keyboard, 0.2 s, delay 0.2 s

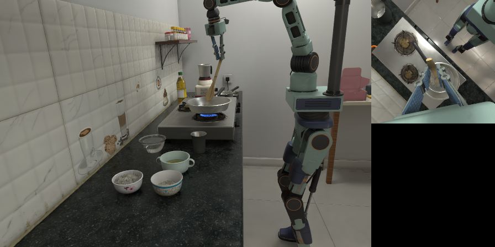R 189 76 1504, 16 97 17, 74 -1 -67, 20. Base. Camera 501, -2 29 96, 100 6 0

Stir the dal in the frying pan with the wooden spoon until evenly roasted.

> d1 f17 x20
